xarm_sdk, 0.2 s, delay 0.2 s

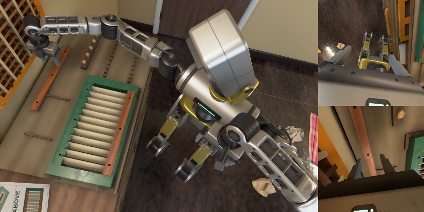R 321 -684 124, 0 0 -100, -50 87 0, 52. L 216 103 285, 0 0 -100, 0 -100 0, 110. Base. Camera 527 28 950, -41 -22 -89, -65 75 12
right.set_servo_cartesian([321.2, -683.9, 123.7, -179.9, -0.2, -150.0])
right.set_gripper_position(403)
left.set_servo_cartesian([216.1, 102.8, 285.3, 180.0, 0.0, 0.1])
left.set_gripper_position(850)
base.move(0.0, 0.0, 0.0)

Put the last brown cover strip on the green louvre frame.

right.set_servo_cartesian([337.2, -687.0, 96.7, -177.4, 1.1, -150.0])
